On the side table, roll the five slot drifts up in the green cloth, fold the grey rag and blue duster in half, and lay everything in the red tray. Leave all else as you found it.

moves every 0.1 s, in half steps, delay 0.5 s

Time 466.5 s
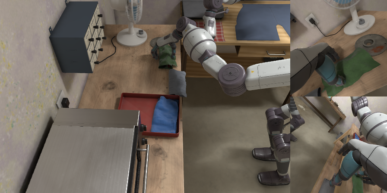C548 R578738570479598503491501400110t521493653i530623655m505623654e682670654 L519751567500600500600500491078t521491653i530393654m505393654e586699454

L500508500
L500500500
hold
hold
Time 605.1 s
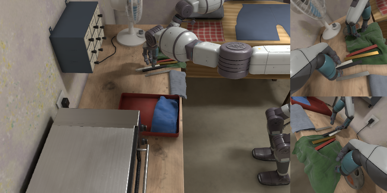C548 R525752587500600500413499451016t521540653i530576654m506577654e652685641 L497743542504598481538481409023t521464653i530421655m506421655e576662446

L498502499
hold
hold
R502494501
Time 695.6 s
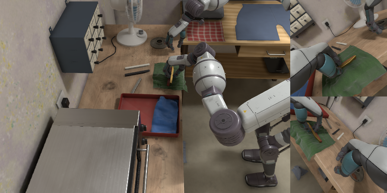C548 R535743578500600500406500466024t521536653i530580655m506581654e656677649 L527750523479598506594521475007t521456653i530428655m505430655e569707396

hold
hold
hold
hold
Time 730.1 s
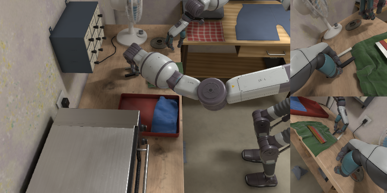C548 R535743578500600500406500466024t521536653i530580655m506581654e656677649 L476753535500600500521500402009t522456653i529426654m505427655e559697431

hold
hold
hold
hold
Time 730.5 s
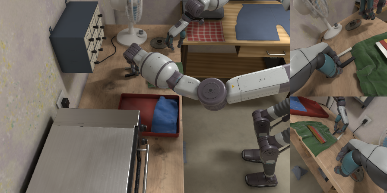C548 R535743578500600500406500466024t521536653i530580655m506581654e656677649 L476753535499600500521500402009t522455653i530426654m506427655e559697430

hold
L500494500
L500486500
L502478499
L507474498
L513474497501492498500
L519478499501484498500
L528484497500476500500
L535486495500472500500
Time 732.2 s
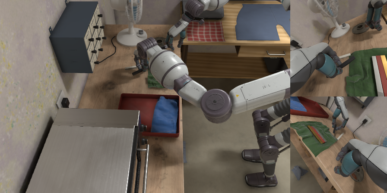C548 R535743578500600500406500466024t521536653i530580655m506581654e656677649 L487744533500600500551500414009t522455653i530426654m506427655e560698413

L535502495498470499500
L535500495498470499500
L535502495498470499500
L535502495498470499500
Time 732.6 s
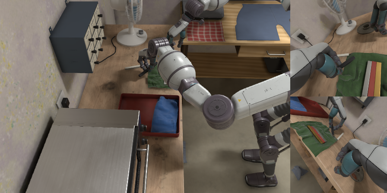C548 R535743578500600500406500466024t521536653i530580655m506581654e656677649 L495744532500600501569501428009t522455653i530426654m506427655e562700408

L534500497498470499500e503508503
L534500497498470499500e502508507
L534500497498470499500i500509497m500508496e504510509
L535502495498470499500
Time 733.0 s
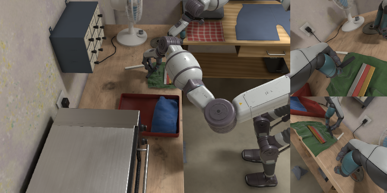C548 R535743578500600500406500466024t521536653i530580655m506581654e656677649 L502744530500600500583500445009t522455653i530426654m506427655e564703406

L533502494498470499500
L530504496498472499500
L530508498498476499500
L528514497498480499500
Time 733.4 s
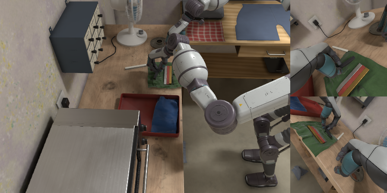C548 R535743578500600500406500466024t521536653i530580655m506581654e656677649 L509744529500600501594500465009t522455653i530426654m506427654e565706408

L523518498498486499500
L515514498498490499500
L507508498
L502504501
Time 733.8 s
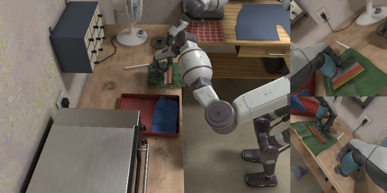C548 R535743578500600500406500466024t521536653i530580655m506581654e656677649 L515745528500600501599500485009t522455653i530426654m506428654e566710410

hold
hold
L498502499499506502500
L498504501499510502500
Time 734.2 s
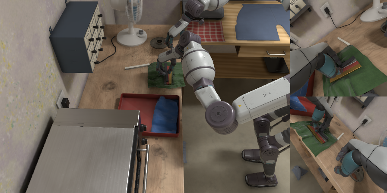C548 R535743578500600500406500466024t521536653i530580655m506581654e656677649 L519747528501600500600499493009t522455653i530426654m506428654e568712412

L496504501501512502500
L496504499502512501500e500492485
L498504499
hold
hold
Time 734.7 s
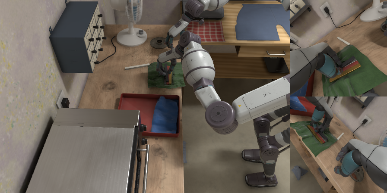C548 R535743578500600500406500466024t521536653i530580655m506581654e656677649 L519748528500600500599500490009t522455653i530426654m506428654e568712411

hold
hold
L500502500
L500504500
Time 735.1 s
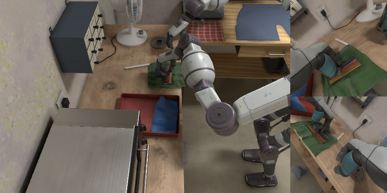C548 R535743578500600500406500466024t521536653i530580655m506581654e656677649 L518749528500600500599500484009t522456653i530426654m506428654e568711409

L500506500
L500506500
L500506500
L500500500
hold
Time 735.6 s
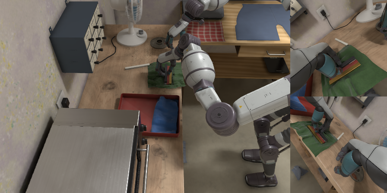C548 R535743578500600500406500466024t521536653i530580655m506581654e656677649 L518749528500600500599500484009t522456653i530426654m506428654e568712409

hold
hold
hold
hold
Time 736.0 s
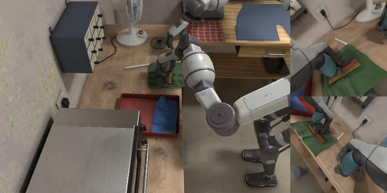C548 R535743578500600500406500466024t521536653i530580655m506581654e656677649 L518750528500600500599500484009t522455653i530426654m506428654e568712409

Lt500488496i500507498m500506498
Lt500496499i500502499m500502499
Lt500501500i500499500m500499500
hold
Li500499500m500499500
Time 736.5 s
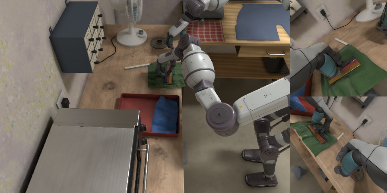C548 R535743578500600500406500466024t521536653i530580655m506581654e656677649 L518750528500600500599500484009t522455653i530426654m506428654e568712409

Lt500501500i500499500m500499500
Lt500503500i500497500m500497500
Lt500509500i500493500m500493500
Lt500509500
Lt500509500
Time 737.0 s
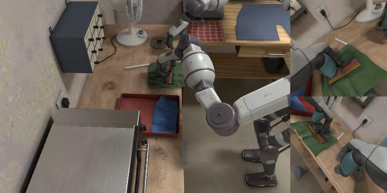C548 R535743578500600500406500466024t521536653i530580655m506581654e656677649 L518749528500600500599500484012t522457653i530424654m505426654e568712409

Lt500503500i500500501
Lt500499500
Li500502500
hold
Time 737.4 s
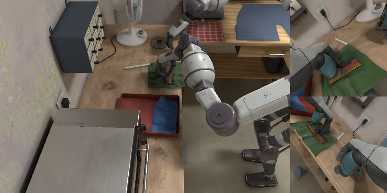C548 R535743578500600500406500466024t521536653i530580655m506581654e656677649 L518750528500600500599500484022t522463653i530419654m505421655e568712409

Lt499498500
hold
hold
L500488500
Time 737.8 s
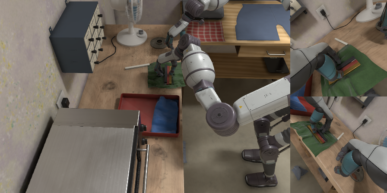C548 R535743578500600500406500466024t521536653i530580655m506581654e656677649 L518750528500600500599500484028t522466653i530418655m505419655e568712409

L498476499500502500500
L491470504500506500500
L481474507500514500500t500501500
L470482512500524500500
L463488515500530500500
L458492518500534500500e488474497
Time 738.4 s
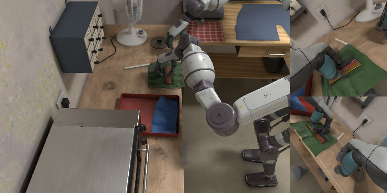C548 R535743578500600500406500466024t521536653i530580655m506581654e656677649 L518748528500600500599500484026t521465653i530419654m505419655e567711409

L455492519500536500500e486472498
L456492517502536499500e487474501
L458494518502536499500
L455492519502534501500
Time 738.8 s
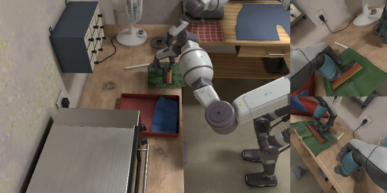C548 R535743578500600500406500466024t521536653i530580655m506581654e656677649 L514743530500600500596500471026t521465653i530419654m505419655e565707409

L457498519502534501500
L455500521502536501500
L455504521502536499500
L454506523502534501500
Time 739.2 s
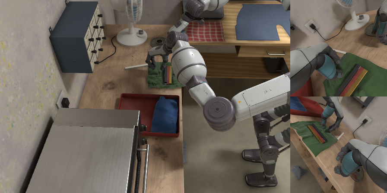C548 R535743578500600500406500466024t521536653i530580655m506581654e656677649 L505742534500600499585499448027t521465653i530419654m505419655e563701410

L454506523502534501500
L454504523502534501500e490482545
L455506521502534501500e490480553
L457508521502536501500
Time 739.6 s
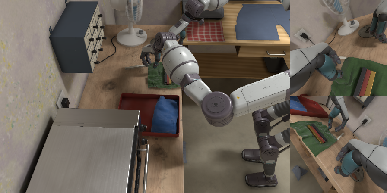C548 R535743578500600500406500466024t521536653i530580655m506581654e656677649 L496741538500600499569499427027t521465653i530419654m505419655e560698415

L457508519500534500500
L464512519499530502500
L469514516499524502500
L478522511500518500500
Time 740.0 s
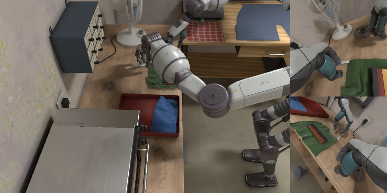C548 R535743578500600500406500466024t521536653i530580655m506581654e656677649 L486743543500600500548500412027t521465653i530419654m505419655e558694425

L486522506500514500500
L493516504
hold
hold
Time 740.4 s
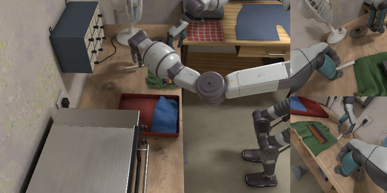C548 R535743578500600500406500466024t521536653i530580655m506581654e656677649 L478745548500600500527500404027t521465653i530419654m505419655e558692440

hold
L501504498501500502500
L501508498
L499512498
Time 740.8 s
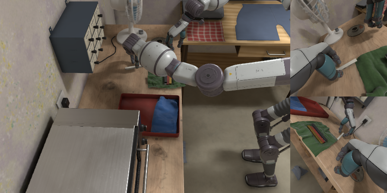C548 R535743578500600500406500466024t521536653i530580655m506581654e656677649 L475749549501600500518500402027t521465653i530419654m505419655e559691446

L498510499
hold
hold
hold
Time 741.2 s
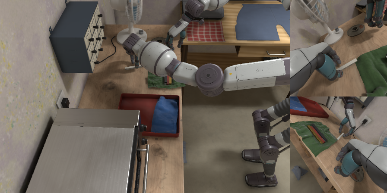C548 R535743578500600500406500466024t521536653i530580655m506581654e656677649 L475749549500600500519500402027t521465653i530419654m505419655e559692445

L500500500
hold
L500504500
L500506500
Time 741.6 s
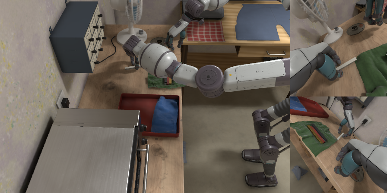C548 R535743578500600500406500466024t521536653i530580655m506581654e656677649 L475751549499600500519500402027t521465653i530419654m505419655e559693445

L500508500
L500506500
L500506500
L500506500
L500508500
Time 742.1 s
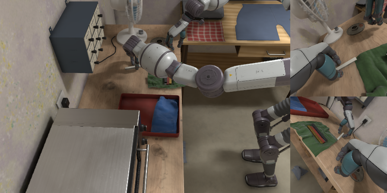C548 R535743578500600500406500466024t521536653i530580655m506581654e656677649 L475752549499600500519500402027t521465653i530419654m505419655e559693446

L500508500
L500500500
hold
hold
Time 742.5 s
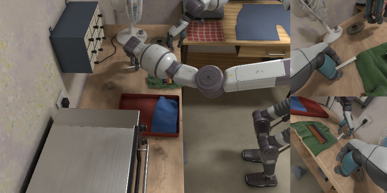C548 R535743578500600500406500466024t521536653i530580655m506581654e656677649 L475753549499600500519500402027t521465653i530419654m505419655e560694446

hold
hold
hold
Lt500498500i500501500m500502500
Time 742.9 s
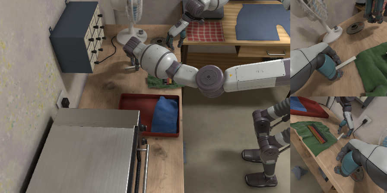C548 R535743578500600500406500466024t521536653i530580655m506581654e656677649 L475753549499600500519500402027t521465653i530419654m505419655e560694446

Lt500495500i500504500m500505500
Lm500505500
Lt500495500i500504500m500505500
Lt500496500i500504500m500506500
Lt500496500i500504500m500506500
Lt500495500i500504500m500506500
Lt500500499i500504500m500500499
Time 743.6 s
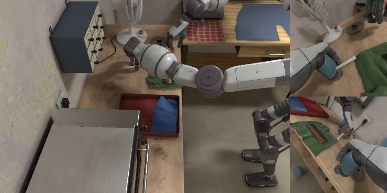C548 R535743578500600500406500466024t521536653i530580655m506581654e656677649 L475753549499600500519500402021t521463653i530421654m505422655e560694446

Lt500496499i500502500m501502499
Lt501489497i500505498m501504498
Lt502482495i499508497m501507498
Lt502481494i499510496m500507497
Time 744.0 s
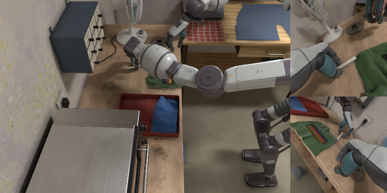C548 R535743578500600500406500466024t521536653i530580655m506581654e656677649 L475753549499600500519500402012t521459654i530426655m505428655e560694446

hold
Li500511496m500507497
hold
hold
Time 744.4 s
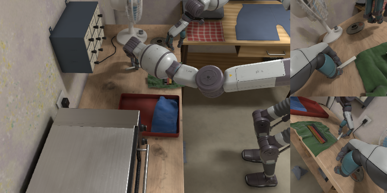C548 R535743578500600500406500466024t521536653i530580655m506581654e656677649 L475753549499600500519500402010t522457653i530427654m506429655e560694446

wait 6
L502494501
L502486501
L502476499
L505472497
L513472491502492501500
